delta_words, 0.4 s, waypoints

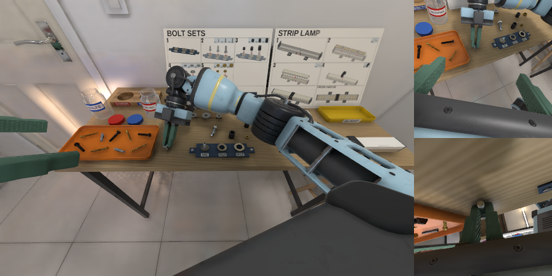R -134 362 304, -24 75 -62, 93 0 -36, 9. L -230 153 131, 45 64 62, 82 -3 -57, 110. Base. Head -20 48. Camera 1177, 0 74 67, 100 0 0

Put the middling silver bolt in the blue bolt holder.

R right 2 up 10 tipaway 1 ccw 1 tipleft 2 close 3 L right 0 B500500500
